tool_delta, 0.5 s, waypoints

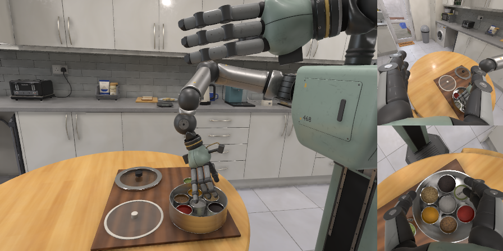R 94 382 641, 42 89 -17, -34 -2 -94, 97, tips 0 -60 145, 23 55 146, 0 55 146, -23 103 129. L 37 -39 376, -87 23 43, 44 0 90, 126, tips 0 76 145, 23 -74 147, 0 -74 147, -23 -74 147. Base. Camera 1249, 1 26 97, 100 -3 0

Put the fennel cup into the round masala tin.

R479478489517499462472t500515500i500485500m500485500r500500500 B500500500
